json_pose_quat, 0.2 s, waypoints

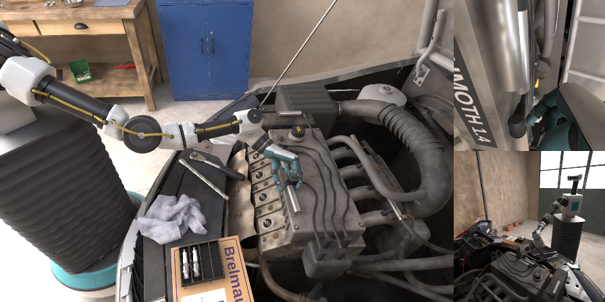R 450 -739 824, -48 -63 -61, 72 -68 12, 23, tips 15 21 124, 16 73 125, 6 44 74, -10 40 66, -21 39 60. Camera -25 -915 1454, 52 48 -71, 68 -74 0
{"arm": {"position": [0.450, -0.739, 0.824], "rotation": [0.224, 0.834, 0.332, -0.380], "gripper": 0.023, "thumb": [0.015, 0.021, 0.124], "index": [0.016, 0.073, 0.125], "middle": [0.006, 0.044, 0.074], "ring": [-0.010, 0.040, 0.066], "little": [-0.021, 0.039, 0.060]}}

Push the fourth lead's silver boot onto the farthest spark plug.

{"arm": {"position": [0.451, -0.740, 0.813], "rotation": [0.225, 0.834, 0.333, -0.379], "gripper": 0.022, "index": [0.015, 0.073, 0.125], "ring": [-0.010, 0.041, 0.066]}}
